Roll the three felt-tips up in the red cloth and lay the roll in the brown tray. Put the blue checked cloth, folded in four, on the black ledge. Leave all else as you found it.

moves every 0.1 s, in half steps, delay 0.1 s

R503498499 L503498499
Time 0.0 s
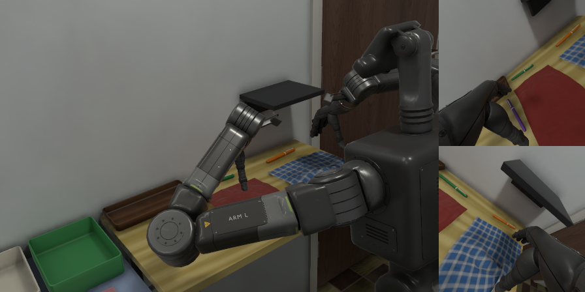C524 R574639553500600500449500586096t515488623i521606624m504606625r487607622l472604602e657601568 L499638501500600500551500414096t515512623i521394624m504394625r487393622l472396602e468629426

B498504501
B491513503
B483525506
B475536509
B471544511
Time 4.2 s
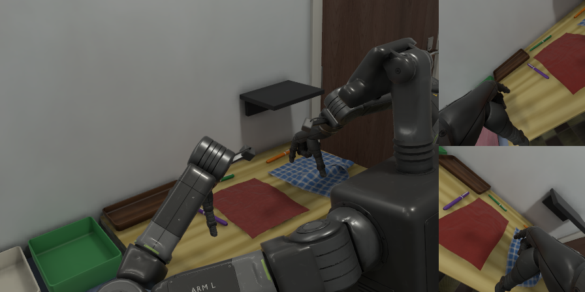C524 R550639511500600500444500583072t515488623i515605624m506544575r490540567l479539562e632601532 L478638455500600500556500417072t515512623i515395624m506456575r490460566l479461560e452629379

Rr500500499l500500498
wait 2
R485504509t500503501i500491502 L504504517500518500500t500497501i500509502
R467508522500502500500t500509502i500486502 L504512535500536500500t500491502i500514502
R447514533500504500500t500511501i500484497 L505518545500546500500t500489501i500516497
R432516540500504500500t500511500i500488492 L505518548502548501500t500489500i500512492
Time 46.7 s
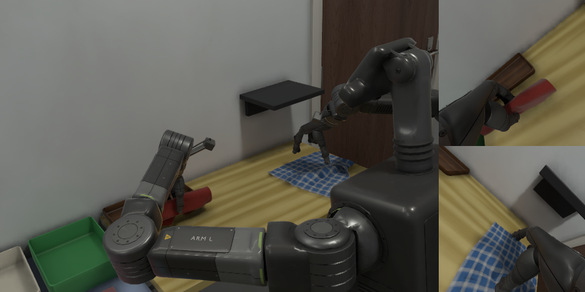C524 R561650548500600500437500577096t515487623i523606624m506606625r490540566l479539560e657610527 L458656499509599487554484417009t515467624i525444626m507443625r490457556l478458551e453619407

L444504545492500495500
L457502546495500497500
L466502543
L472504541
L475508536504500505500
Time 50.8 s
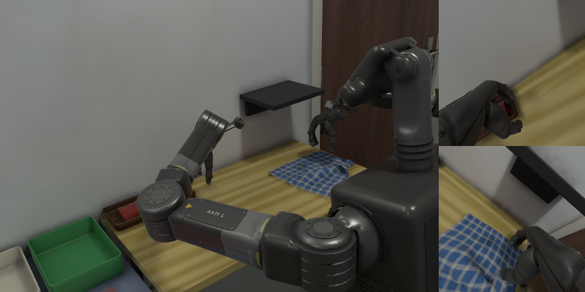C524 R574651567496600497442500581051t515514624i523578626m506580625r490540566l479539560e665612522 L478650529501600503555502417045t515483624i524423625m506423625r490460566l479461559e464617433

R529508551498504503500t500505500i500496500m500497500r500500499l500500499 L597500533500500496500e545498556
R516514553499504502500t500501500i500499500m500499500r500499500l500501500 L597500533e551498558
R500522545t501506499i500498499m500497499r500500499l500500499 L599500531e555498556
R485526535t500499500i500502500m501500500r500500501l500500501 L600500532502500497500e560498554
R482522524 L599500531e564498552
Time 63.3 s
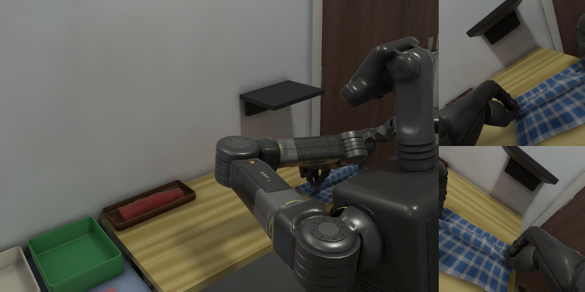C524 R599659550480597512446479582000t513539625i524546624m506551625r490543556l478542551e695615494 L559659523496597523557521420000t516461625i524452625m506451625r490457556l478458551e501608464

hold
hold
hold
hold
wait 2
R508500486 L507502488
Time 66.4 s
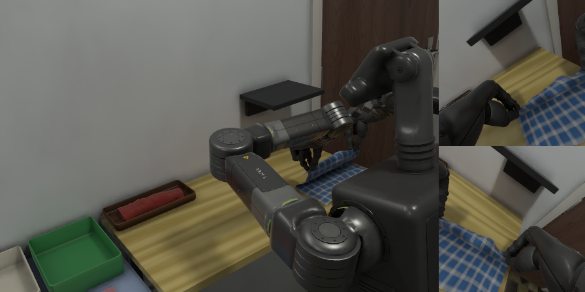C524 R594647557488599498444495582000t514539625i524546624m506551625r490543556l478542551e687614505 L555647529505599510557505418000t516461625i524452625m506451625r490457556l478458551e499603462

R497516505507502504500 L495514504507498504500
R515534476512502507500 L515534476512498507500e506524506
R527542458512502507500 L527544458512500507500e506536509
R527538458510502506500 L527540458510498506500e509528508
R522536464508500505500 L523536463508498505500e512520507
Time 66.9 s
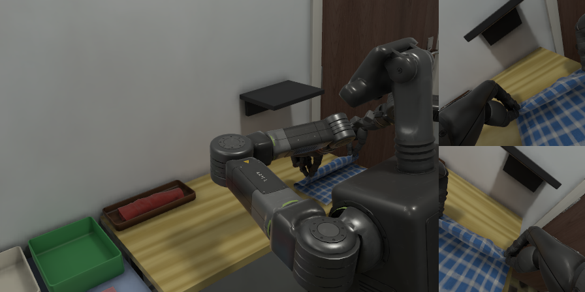C524 R596654554484599505445487583000t514539625i524546624m506551625r490543556l478542551e689615503 L557654527501599517557513419000t516461625i524452625m506451625r490457556l478458551e499607462

R519530469507500504500 L519530469e515512507
R510518480 L510516480501500503500e511506505
R504504490 L503504492
hold
hold
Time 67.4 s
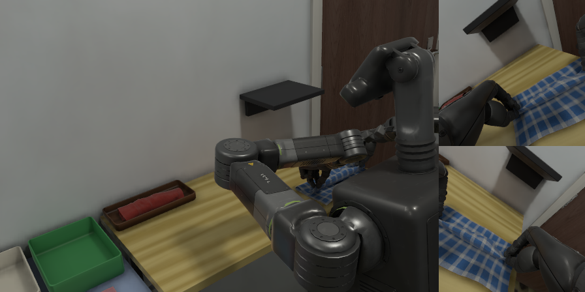C524 R599660550482598509446483582000t513539625i524546624m506551625r490543556l478542551e694615495 L560660522498598520557517420000t516461625i524452625m506451625r490457556l478458551e501610464

R501498494497500498500t503515495i498495498m500495497 L501498494498500496500
R505498489493498496500t502504498i500505501m501504500r500499502l500499501 L506500490494500494500t500495498i500497501m500495500r500501502l500500501
R510502480488498493500t501484501i503523504m501521502r500499504l501498506 L512504481490502494500t499516501i502477503m501476502r500502506l501502505
R518508471486498492500t501469500i502535502m500533501r500498508l501498505 L518508471486502492500t499531500i500467501m500466501r501503507
R523508463488498490500t501469500i500536500m500527500 L523508463486502492500t500532500i501469499m500473500r500501507l501502506
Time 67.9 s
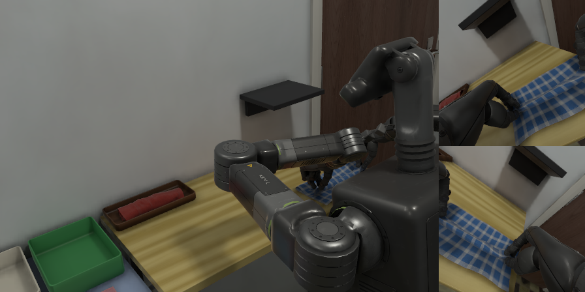C524 R601661547486599502444490583013t514532625i525557627m507563626r490542559l478540554e694615495 L562661520502599514557510419014t515467625i525440628m507437626r490459560l478460554e501611464

R528502456489498491500i499522497m500518499r500499505l500500502 L528502456488502493500i498481498m499482499
R527486458492500495500i498511497l500500502 L527486458493502493500i499490498r500499503e510492504
R521470463495502497500r500500502 L519470462496500495500r500500502l500500502e509466501
R503458480498512496500l500500502 L495454473497502501500l500500501e491446492
R485456493498526496500 L468446483497506501500e473432479
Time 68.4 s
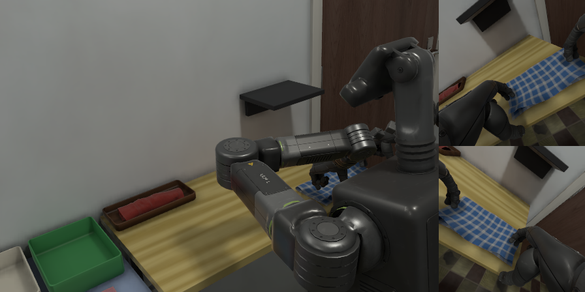C524 R608659538491599495444499583066t515506625i524587625m507587626r490540565l478539558e698615488 L568659510508599507557501418066t515494625i524414626m506413626r490460566l479461559e502610464

R474470500498540496500 L434456485496510502500e443440462
R468484501499548497500l501500501 L409470479498512503500e421462448
R467494500500550496500 L401482473497514505500e414484441
R467496500500550496500 L401482473497514505500e415494435
R469500500500552496500 L401482473497514505500e417502429
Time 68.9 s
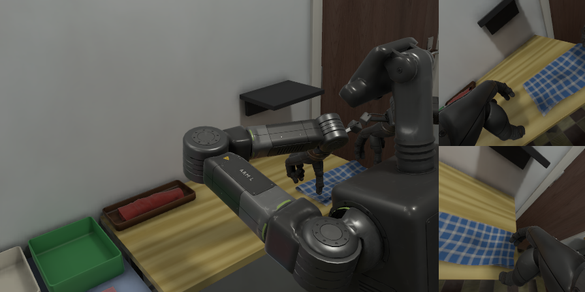C524 R601653537493600497481501598067t515506624i524588625m507587626r490540566l479539560e689614502 L548649504505600503548501412066t515494625i524413626m506413626r490460566l479461560e485597453

R469500500500552496500 L403482474497514505500e421516427
R469498500499550494500e417490568 L403482474497516505500e429514420
R469498500499550494500e418490560 L407482475499514506500
R469498500499552497500e414484550 L425482477500510504500
R468502499499552497500e414472543 L448488482498508503500
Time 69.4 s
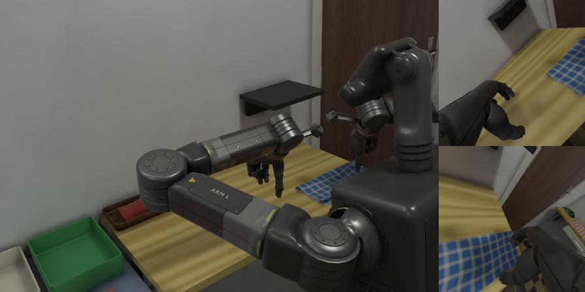C524 R593653538496600499528502596067t515506624i524588625m507587626r490540566l479539560e668613521 L522645498501600501536501407066t515494625i524413626m506413626r490460566l479461560e465599432

R469500500499550494500e416448532 L473494490
R469498500499550494500e420432523
R468500499500550496500e421438517
R467506493501548498500e424456512 L501498498
R468516487500544500500e429466508
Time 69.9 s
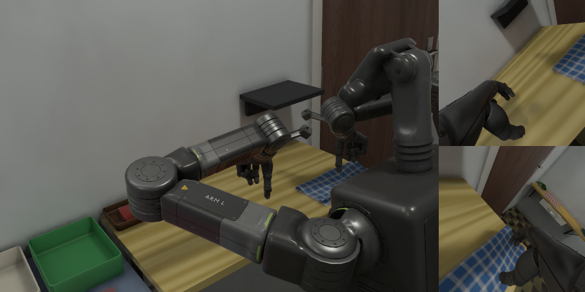C524 R584654538500600500569500573067t515506624i524588625m507588626r490540566l479539560e646600529 L517644496500600500534500406066t515494625i524413626m506413626r490460566l479461560e461600425

R471520482500536500500e440476505
R485514486500520500500
R494502494
hold
hold
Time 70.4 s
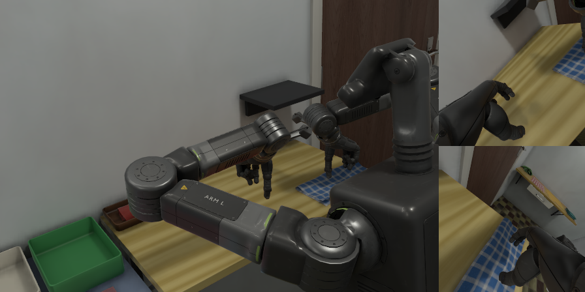C524 R580657536500600500583500556067t515506624i524588625m507588626r490540566l479539560e634595530 L517644496500600500534500406066t515494625i524413626m506413626r490460566l479461560e461600426

R503512499500500500500t500503500i500496501m500497500e498494499
R505526503500502500500t500505500i500494501m500495500e497488498
R507532504i500494500m500495500e494490499
R506530501t500504500i500496500m500495500e495490497
R503524499t500504500i500495500m500495500e496494500
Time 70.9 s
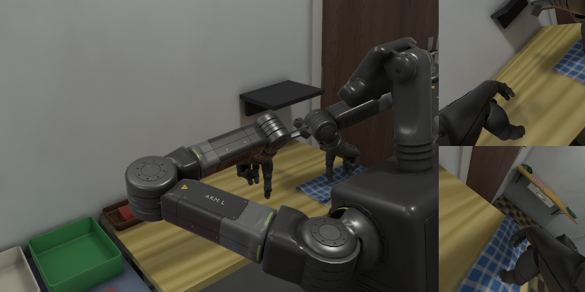C524 R581663537500600500583500556057t515510624i524582625m507583626r490540566l479539560e634593530 L517644496500600500534500406066t515494625i524413626m506413626r490460566l479461560e461600425

R501514498t500504500i500495500m500494500
R501508498t500504500i500495500m500494500
Rt500504500i500495500m500495500
R499506497t500504500i500495500m500495500
Rt500504500i500495500m500495500
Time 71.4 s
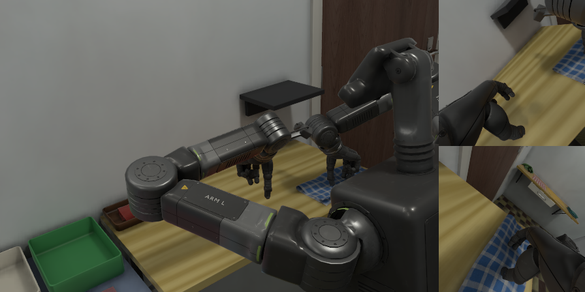C524 R581666537500600500583500556045t515515625i524575626m507575625r490540566l479539560e633593530 L517644496500600500534500406066t515494625i524413626m506413626r490460566l479461560e461600426

Rt500505500i500494500m500495500
Rt500505500i500494500m500495500
Rt500505500i500494500m500495500
Rt500506500i500494500m500495500
Rt500506500i500494500m500495500
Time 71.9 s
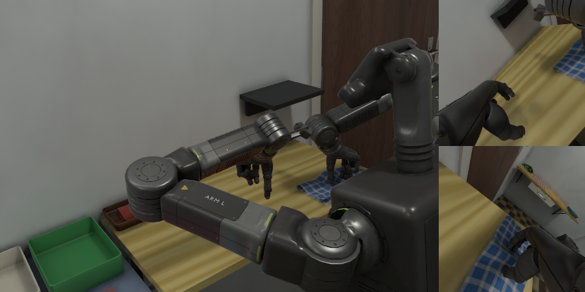C524 R581666537500600501583500556034t515519625i524568626m507568625r490540566l479539560e632593530 L517644496500600500534500406066t515494625i524413626m506413626r490460566l479461560e461600426

Rt501506500i500494500m500495500
Rt501507500i500494500m500495500
Rt501507500i500494500m500495500
Rt500507500i500494500m500495500
Rt500508500i500494500m500495500
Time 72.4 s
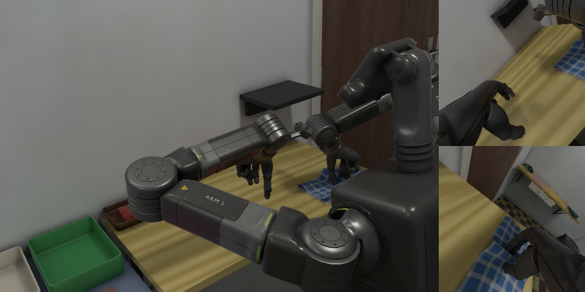C524 R581666537499600500583500556020t515525625i524559626m507561625r490540566l479539560e633593530 L517644496500600500534500406066t515494625i524413626m506413626r490460566l479461560e461600426

Rt500508500i500494500m500495500
Rt500508499i500493499m500495500
Rt500509499i500493499m500494500
Rt501509499i500494499m500494500
Rt501502499m499494500
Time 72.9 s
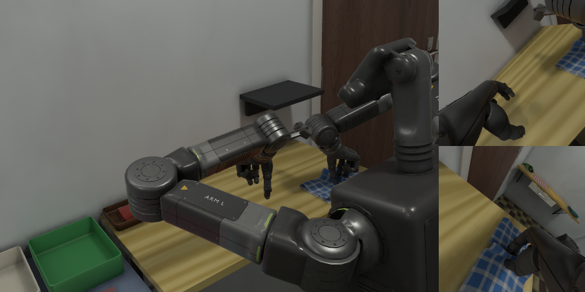C524 R580666537499600500583501556003t514533625i524550626m507553626r490540566l479539560e633593530 L517644496500600500534500406066t515494625i524413626m506413626r490460566l479461560e461600426

R504504498t501504499i499499500m499498500
R504490498t501510497i498496498m499497498r500500499l500500499
R502474497t502515496i498494498m500496497r500500497l500500497
R501458498t502518495i498493497m500494496e502468489
R499452497r500500497l501500497e502454485
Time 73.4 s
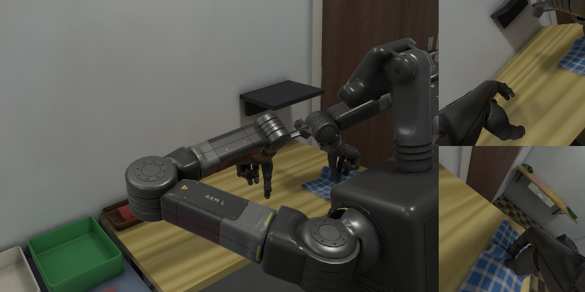C524 R581663537500600500583500556000t514534625i524548625m506550625r490540564l479539558e633592529 L517644497500600500534500406066t515494625i524413626m506413626r490460566l479461560e461600426

R499454497r500500497l501501498e501464487
R499462497t502516495r500500497l501501498e503480492
R501478498r500500497l500500498e500490496
Rr500500497l500500498
Rl500500498
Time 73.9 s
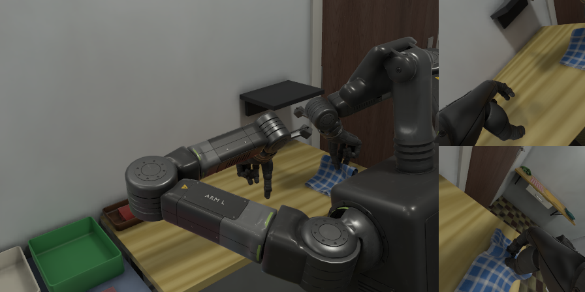C524 R581654537500600500583500556000t515536625i524549625m507551625r490540561l479540554e634584526 L517644496500600500534500406066t515494625i524413626m506413626r490460566l479461560e461599425

Rr500501497l500501498
hold
Rl500501499
Rr499501499l500501499
R500498496
Rr499501499
Rr500502499
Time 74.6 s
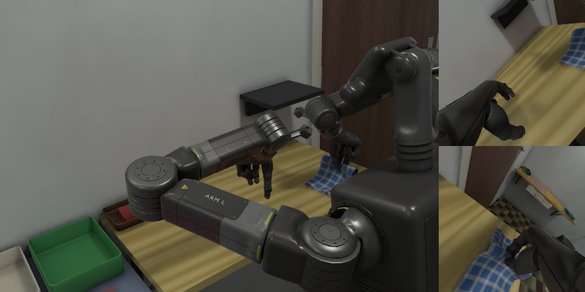C524 R581654537500600500583500556000t515536625i524549625m507551625r490542556l478542551e634584526 L517644496500600500534500406066t515494625i524413626m506413626r490460566l479461560e461599425

hold
hold
R501474498500486500500e508472486
R501446498500470500500e522456476
R499424497500458500500e538460474
R499418497500450500500
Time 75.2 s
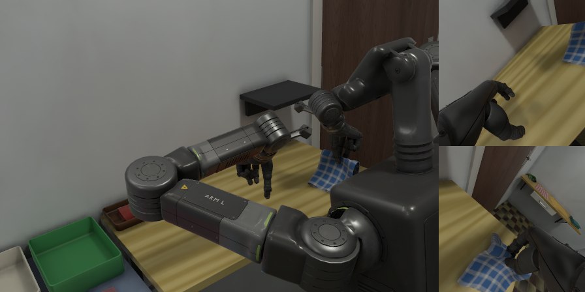C524 R581647537500600500574500567000t515536625i524549625m507551625r490543556l478542551e636579524 L517644497500600500534500406066t515494625i524413626m506413626r490460566l479461560e461600426

R500418500500448500500
R497424501501448498500
R493430503503448499500
R491438504504448500500
R491438504504448500500e541498483
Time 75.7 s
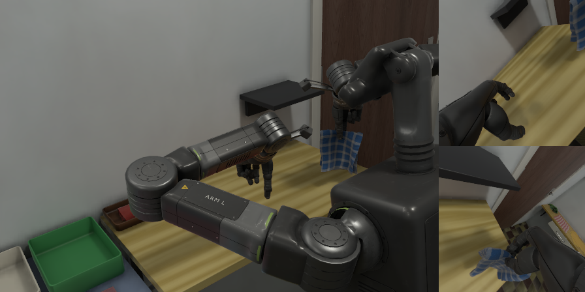C524 R580627537500600501534499594000t515536625i524549625m507551625r490543556l478542551e649575518 L517644496500600500534500406066t515494625i524413626m506413626r490460566l479461560e461600425

R491440504504448500500e538508488
R490442505504448500500
R490444505504448500500
R487442509504448500500
R485442512507448500500
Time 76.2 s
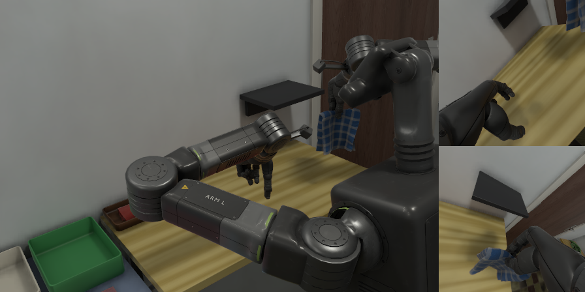C524 R577611539498600504487496599000t514536625i524549625m507551625r490543556l478542551e659577515 L517644497500600500534500406066t515494625i524413626m506413626r490460566l479461560e461600425

R480444521509450501500
R473446532511450505500
R462454549516456508500e500508504
R452462565519464512500e489506510
R448472571519472512500e480510516
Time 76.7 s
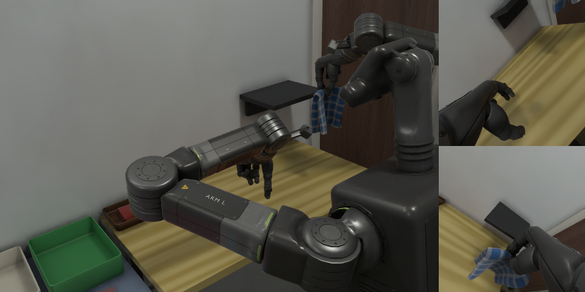C524 R569598550491599513447485583000t514536625i524549625m507551625r490543556l478542551e661580515 L517644497500600500534500406066t515494625i524413626m506413626r490460566l479461560e461600425

R449486574519480512500e477512518
R452502569516490512500e475510517
R454510563514496511500
R456516560512498510500
R457516558511500509500 L499498497
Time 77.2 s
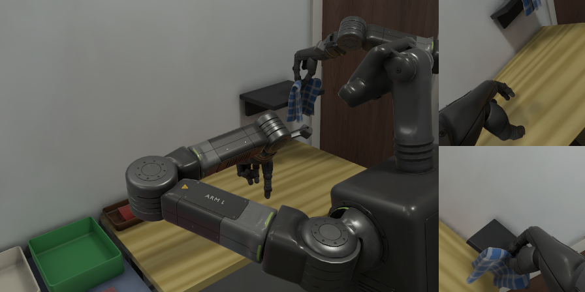C524 R556597569479595525438468572000t514536625i524549625m507551625r490543556l478542551e655582520 L517644497500600500534500406066t515494625i524413626m506413626r490460566l479461560e461600425

R458514556509502508500
R460510553507504507500e460504515
R461508551507504504500e458498511
R464506550507504504500
R468504544507504504500
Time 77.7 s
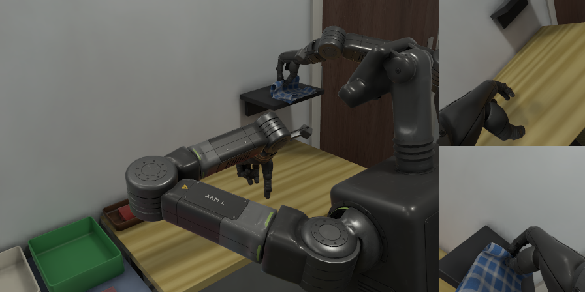C524 R545600585475592531442460571000t514536625i524549625m507551625r490543556l478542551e644584524 L517644497500600500534500406066t515494625i524413626m506413626r490460566l479461560e461600426

R472502537505502503500
R483500520503502502500
R495498504
hold
hold
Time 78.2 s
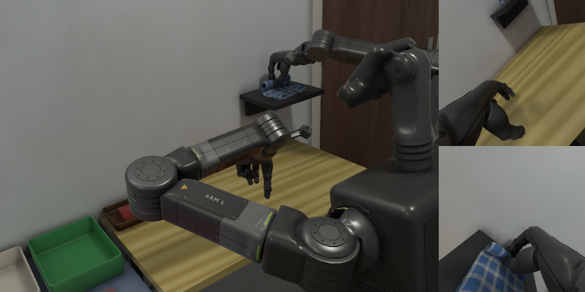C524 R540601592473590534444457571000t514536625i524549625m507551625r490543556l478542551e637585526 L517644497500600500534500406066t515494625i524413626m506413626r490460566l479461560e461600426

Ri497493497
hold
R499496497t502513495i498495498m499495497r500500501
R499494497t501502498i500506500m499506499r500499502l501498502
R500486496t501489500i501518501m499517500r500499505l500499504
R501476494t500485500i501521501m500520500r500498505l500498505
R503464492t500485501i500517500m500515501r500499504
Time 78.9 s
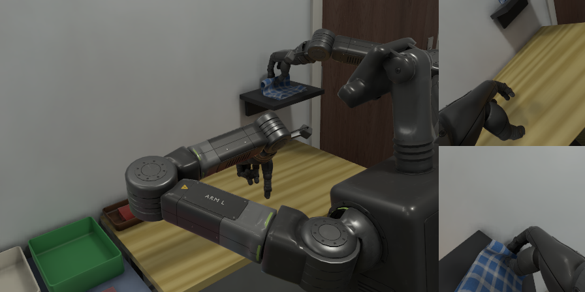C524 R540600592473590534444457571006t515536624i524555626m506557625r490542558l479540553e637585526 L517644497500600500534500406066t515494625i524413626m506413626r490460566l479461560e461600425

R505452489i499508499l500500502
R516448475497500498500t500497500r500500502l501500502e506474487
R531452451493502496500r500500502
R545460432490504494500r500500502l500500502
R552468421488506493500r500500502l500500502
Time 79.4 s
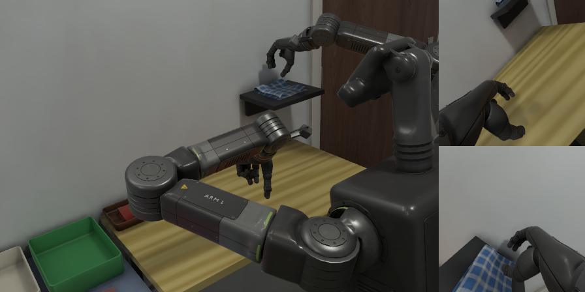C524 R543590588474591533444458571036t515521625i524572625m506572625r490541563l478540557e639580524 L517644497500600500534500406066t515494625i524413626m506413626r490460566l479461560e461599425

R554472418488506490500e541478476
R553476420488506490500r500499501e536478476
R546478427489504491500r500499501e532484480
R535482444491504492500
R522488464493502496500
